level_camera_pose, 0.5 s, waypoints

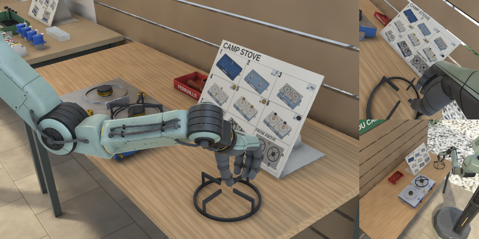R 95 647 898, 4 100 8, 63 -9 77, 24, tips 20 34 149, 27 78 150, 5 77 150, -16 78 146. Base. Camera 1558, -3 47 88, 100 6 0
R524662475504600508563491577024t500500500i500500500m500500500r500500500 B500500500

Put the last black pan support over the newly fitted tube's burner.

R526662471506600507565491576024t500500499i500501500
